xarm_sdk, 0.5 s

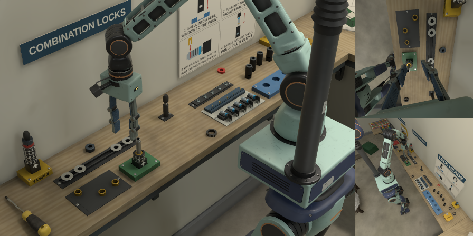R 397 298 150, 0 0 -100, 98 21 0, 48. Base. Camera -614 1102 1154, 56 -57 -60, -71 -71 0
arm.set_servo_cartesian([397.0, 298.3, 150.1, 179.8, 0.3, 102.2])
arm.set_gripper_position(298)
base.move(0.0, 0.0, 0.0)

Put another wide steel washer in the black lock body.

arm.set_servo_cartesian([469.0, 386.0, 131.6, 180.1, 0.3, 96.4])
base.move(0.0, 0.1, 0.0)
